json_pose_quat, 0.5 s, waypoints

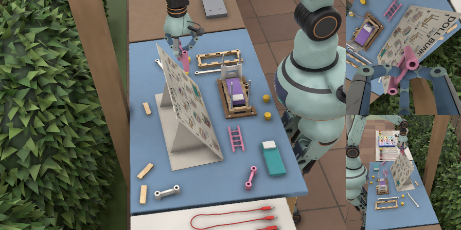R 453 53 367, 2 0 -100, 97 23 2, 5, tips 0 -14 132, 7 6 131, -5 6 131. Base. Camera 490 1123 1164, 1 -70 -71, -99 8 -10
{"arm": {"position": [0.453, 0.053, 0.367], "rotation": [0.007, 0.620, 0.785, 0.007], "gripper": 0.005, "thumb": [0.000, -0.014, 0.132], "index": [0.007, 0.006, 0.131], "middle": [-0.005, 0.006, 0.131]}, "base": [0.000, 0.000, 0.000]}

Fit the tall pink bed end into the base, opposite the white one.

{"arm": {"position": [0.436, 0.051, 0.360], "rotation": [0.003, 0.620, 0.785, 0.003], "gripper": 0.000, "thumb": [0.000, -0.004, 0.126], "index": [-0.002, -0.001, 0.123], "middle": [0.004, -0.003, 0.122]}}
